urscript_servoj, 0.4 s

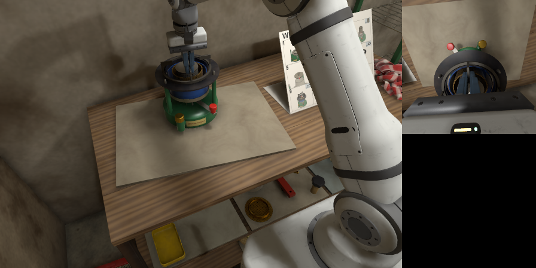R joints -11 36 78 0 66 21, 669 116 236, 1 0 -100, 17 98 1, 4. Torso joints 478. Base. Camera -30 349 697, 65 -24 -72, -39 -92 -5
servoj([-0.1875, 0.6197, 1.3582, 0.0029, 1.1544, 0.3622])
rq_move(245)
set_torso([0.478])
set_base([0.000, 0.000, 0.0000])

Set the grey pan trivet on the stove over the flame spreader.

servoj([-0.1879, 0.6237, 1.3691, 0.0018, 1.1372, 0.3631])
rq_move(255)
